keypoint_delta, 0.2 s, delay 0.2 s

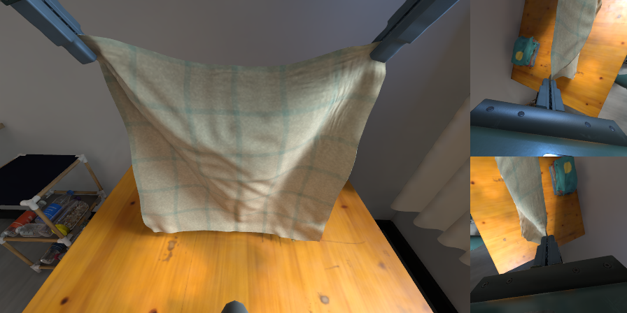R 177 31 263, -21 85 49, 8 -48 87, 2. L -189 35 275, 24 85 47, 2 48 -88, 2. Base. Head 0 36. Camera 1223, 0 59 81, 100 0 0

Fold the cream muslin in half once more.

R502510496499502497500498505 L490511497501501497501497505 B500500500 E500500
